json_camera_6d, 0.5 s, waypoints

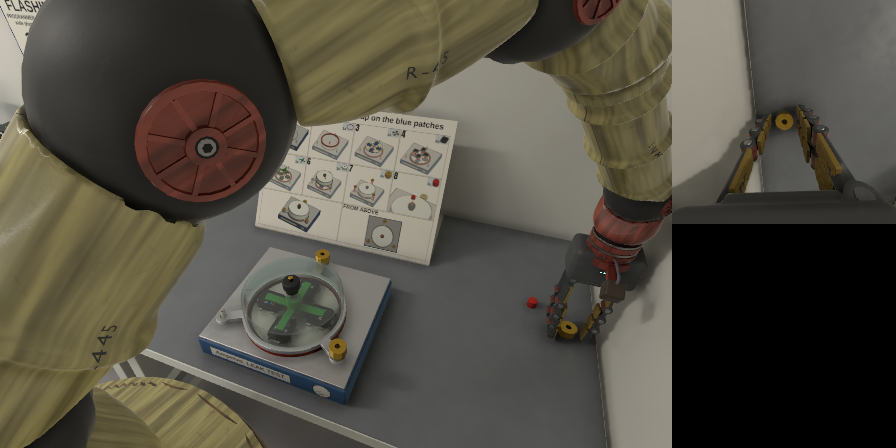R 405 175 709, 2 79 62, -94 -20 29, 41. Base. Camera 1393, -3 -79 -61
{"arm": {"position": [0.405, 0.175, 0.709], "rotation": [-0.347, 0.583, -0.735, -0.938, -0.198, 0.286], "gripper": 0.041}, "base": [0.000, 0.000, 0.000]}

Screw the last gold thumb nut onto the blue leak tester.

{"arm": {"position": [0.404, 0.174, 0.708], "rotation": [-0.347, 0.584, -0.734, -0.938, -0.199, 0.285], "gripper": 0.000}, "base": [0.001, -0.001, 0.000]}
